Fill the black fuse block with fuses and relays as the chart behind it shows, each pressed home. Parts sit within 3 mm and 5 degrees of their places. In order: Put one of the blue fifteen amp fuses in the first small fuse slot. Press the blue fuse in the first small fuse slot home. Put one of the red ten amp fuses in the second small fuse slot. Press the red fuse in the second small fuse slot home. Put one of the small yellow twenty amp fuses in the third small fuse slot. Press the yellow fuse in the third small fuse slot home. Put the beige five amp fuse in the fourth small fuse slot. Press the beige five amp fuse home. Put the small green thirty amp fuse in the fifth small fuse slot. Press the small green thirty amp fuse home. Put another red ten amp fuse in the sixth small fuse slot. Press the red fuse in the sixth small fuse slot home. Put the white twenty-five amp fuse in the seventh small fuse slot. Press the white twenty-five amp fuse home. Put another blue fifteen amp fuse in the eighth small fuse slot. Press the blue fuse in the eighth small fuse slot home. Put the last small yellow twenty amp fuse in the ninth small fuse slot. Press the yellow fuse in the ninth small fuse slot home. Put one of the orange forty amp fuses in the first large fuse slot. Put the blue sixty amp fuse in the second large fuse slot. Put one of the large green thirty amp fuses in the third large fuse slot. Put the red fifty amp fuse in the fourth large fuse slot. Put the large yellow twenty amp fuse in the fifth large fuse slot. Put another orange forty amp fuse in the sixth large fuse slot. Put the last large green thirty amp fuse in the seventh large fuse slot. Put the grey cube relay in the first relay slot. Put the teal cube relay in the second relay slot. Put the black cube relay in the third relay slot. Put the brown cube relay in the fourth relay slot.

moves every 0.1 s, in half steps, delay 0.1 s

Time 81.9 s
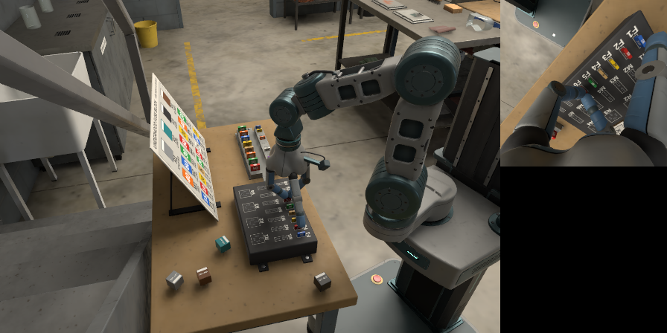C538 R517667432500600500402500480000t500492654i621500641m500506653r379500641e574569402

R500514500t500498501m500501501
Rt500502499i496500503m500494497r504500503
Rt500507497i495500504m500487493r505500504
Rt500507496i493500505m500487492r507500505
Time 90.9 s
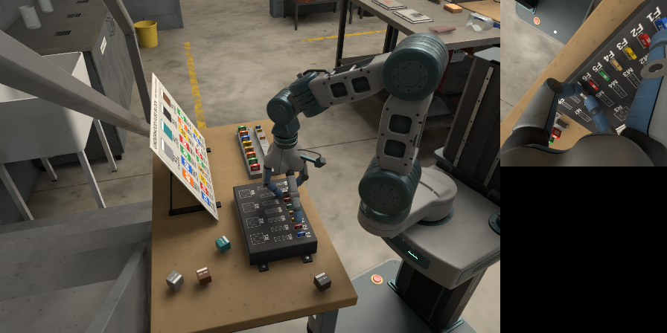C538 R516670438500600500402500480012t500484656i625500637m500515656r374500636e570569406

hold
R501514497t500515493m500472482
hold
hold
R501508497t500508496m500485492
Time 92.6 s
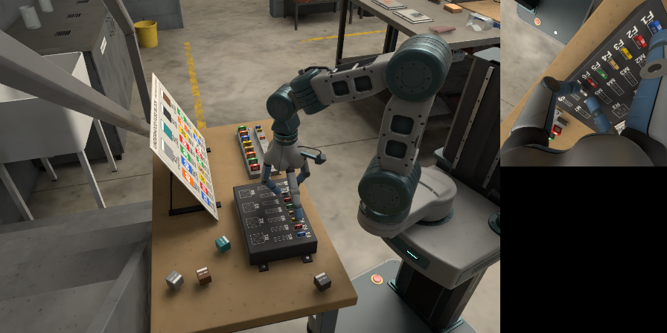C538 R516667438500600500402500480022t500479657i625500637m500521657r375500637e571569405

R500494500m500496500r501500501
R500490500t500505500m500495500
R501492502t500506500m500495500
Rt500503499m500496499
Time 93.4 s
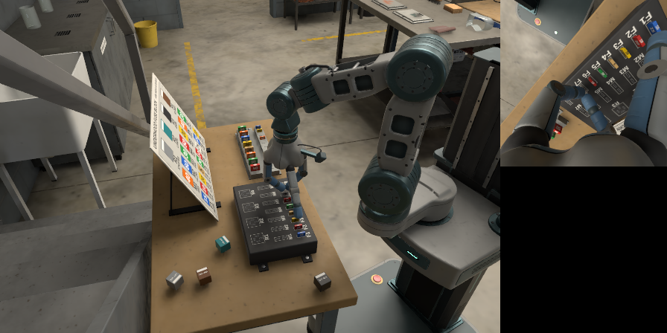C538 R516666438500600500402500480000t500490655i623500639m500508654r378500640e572569405

R500516500
R500516500t500493503i503500498m500508504r496500496
Rt500497502i504500497m500503502r494500496
R500512500t500501500i499500501m500496498r499500500
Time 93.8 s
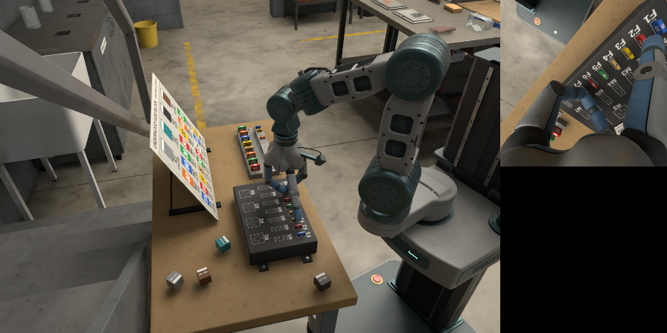C538 R516668438500600500402500480000t500492653i620500642m500507653r381500642e571569406

Rt500507497i495500504m500488493r506500505
Rt500509495i493500506m500484490
R498508501i495500504m500485491r505500504
R497492509t500503498i499500501m500492495r499500500e495500496
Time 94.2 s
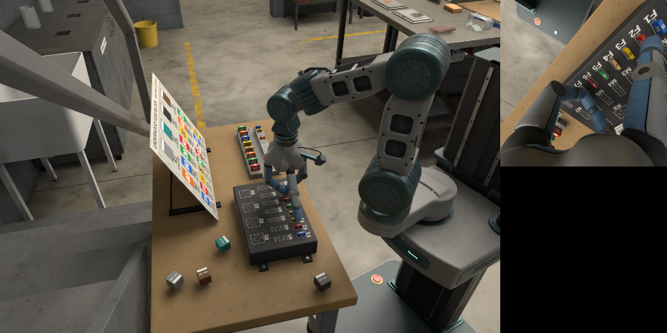C538 R516668438500600500402500480000t500493653i616500645m500506653r384500645e571569406

R493476526t500493502i505500496m500506501r495500496
R490470557t500486504i507500494m500515504r492500493
R485478589t500487504m500516505
R481490604i505500495r495500496
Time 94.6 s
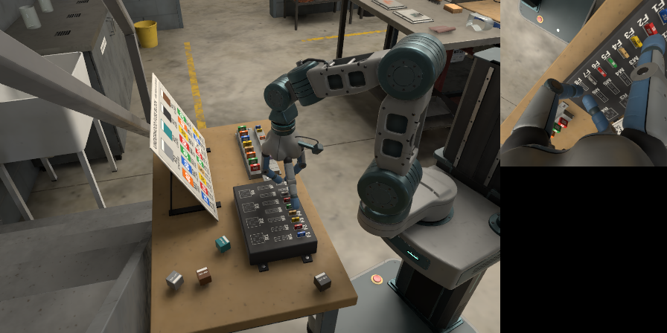C538 R515664444500600500402500480005t500486655i619500643m500510654r381500642e569569407

R479498605
R479500605
R480500607
R482500606
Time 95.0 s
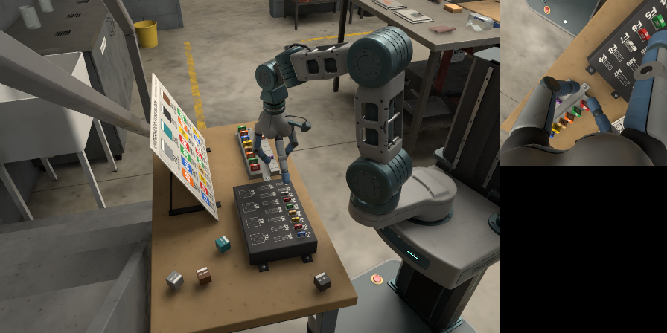C538 R511662467501600499402500480025t500478658i624500638m500522657r376500639e559570421

R482500606
R482500606
R482500606
R481500604
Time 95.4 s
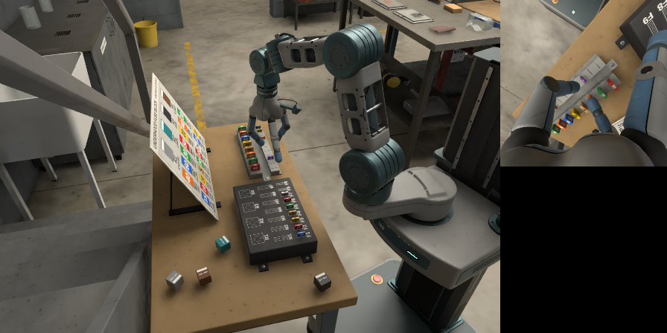C538 R506662493501600499402501480025t500478658i624500638m500522658r376500638e550573438

R481500604
R480502607
R480502607
R481508604
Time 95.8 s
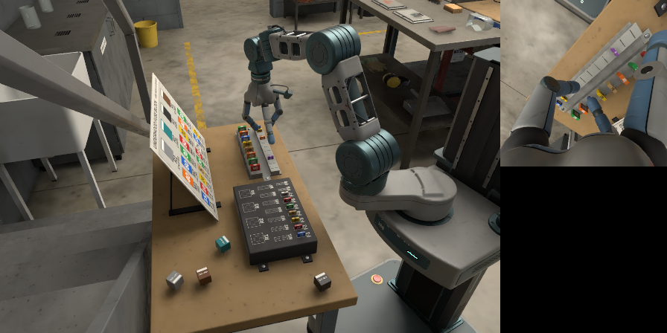C538 R502662516501600499402501480025t500478658i624500638m500522658r376500638e543579457

R482516599
R486532577
R491546552
R494546523
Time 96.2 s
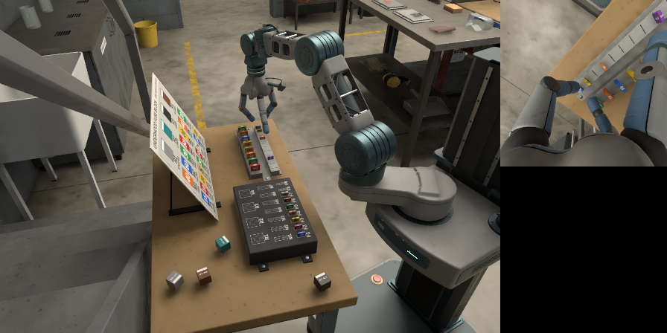C538 R499666534501600499402501480025t500478658i624500638m500522658r376500638e539588475

R497538507
R500532500
R502524499
R502514499
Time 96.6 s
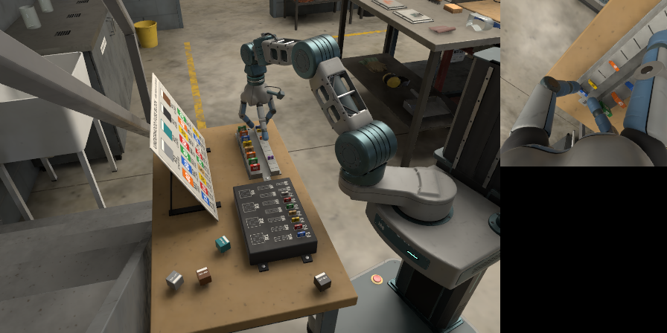C538 R498676537500600500402500480025t500478658i624500638m500522658r376500638e537592479

hold
hold
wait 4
Rt500505500m500495500
hold
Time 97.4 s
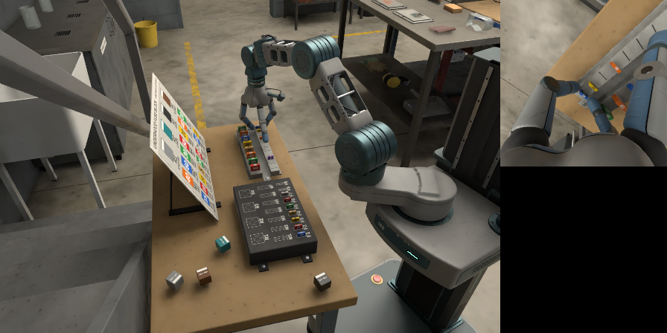C538 R499677537500600500402500480025t500478658i624500638m500522658r376500638e537592479

Rt500505500m500495500
Rt500504499i499500500m500495498
Rt500507497i497500503m500489495r503500503
Rt500508495i493500506m500487493r507500506
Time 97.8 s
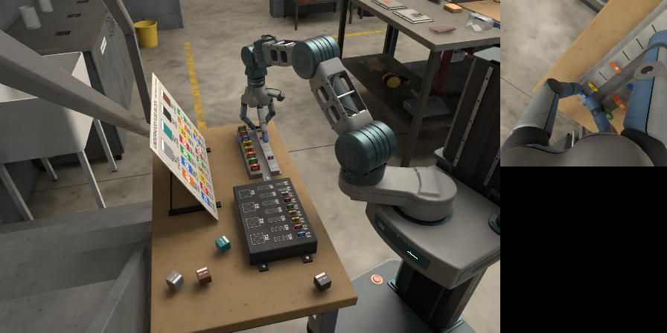C538 R499677537500600500402500480017t500482658i624500638m500518658r376500638e537592479

Rt500506497m500490495r507500506
Rt500506497i493500505r507500506
Rt500507497i493500505m500488494r507500505
R500492500t500509496i493500505m500486493r507500505
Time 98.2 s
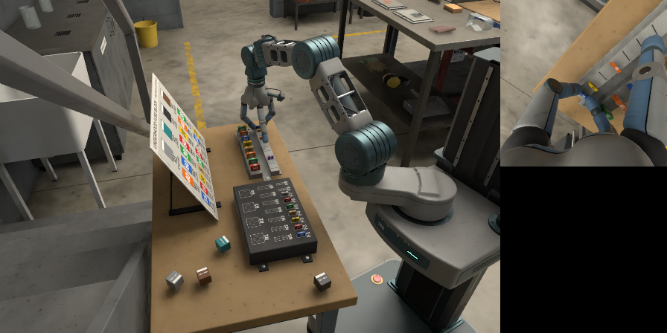C538 R499677537500600500402500480014t500483657i617500644m500517657r383500644e537592479

R500474500i493500505r507500505
R501454490t500508496i493500505r507500505
R505436472i493500504m500487494r507500504e510476464
R511442444i493500504r503500502
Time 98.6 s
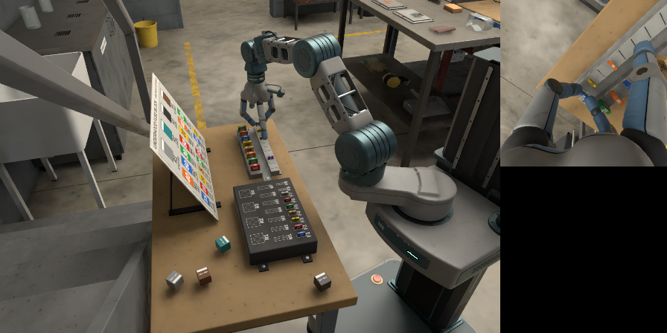C538 R499673537500600500402500480014t500484657i610500649m500517657r390500649e538590478

R515462415
R517484397t500507497i494500503r502500501
R518494391m500487494r501500500
R520498390i496500502
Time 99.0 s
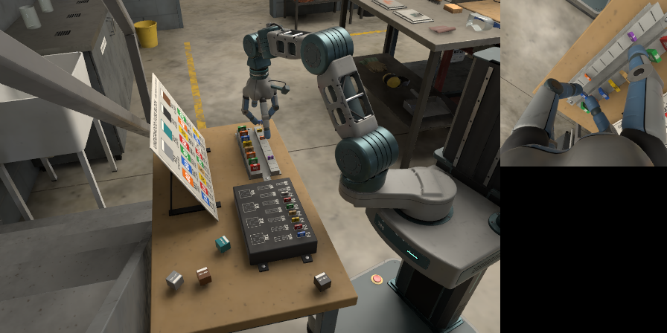C538 R501663520500600500402500480014t500484657i602500654m500517657r394500652e542582462

R521500392i497500501m500488494r502500501
R518500391t500507497m500489495r504500502
R518500391t500506497r505500502
R518500391m500490495
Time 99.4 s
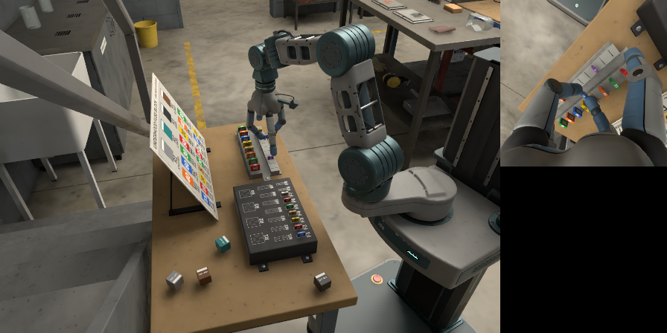C538 R506663496499600501402500480014t500484657i598500656m500517657r397500653e548575442

R520500393r504500502
R520500393
R518500391
R518500391t500506498
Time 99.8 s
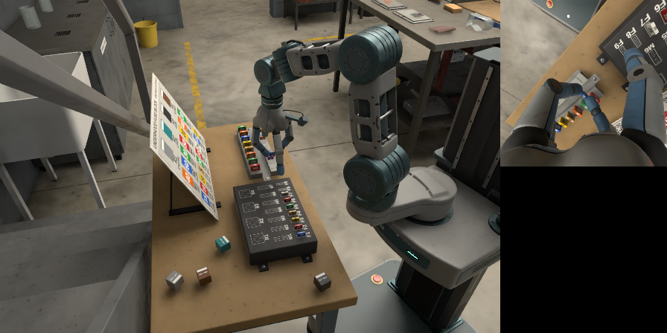C538 R509663476500600501402500480014t500484657i597500656m500517657r401500655e557571425

R518500394
R517502407
R513506426
R509512453t500505497i501500500m500492496r499500499
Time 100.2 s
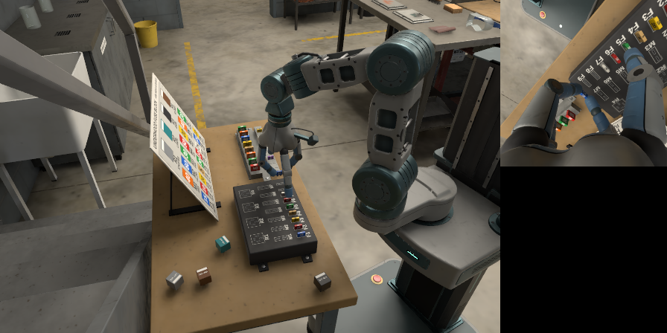C538 R513663451500600501402500480014t500483658i597500656m500517657r403500656e566569410

R504514478t500504498i503500499m500493497r497500498
R499510496i505500498r495500497
R500506500i505500498r495500497
Rt500505498i503500498m500492496r497500499
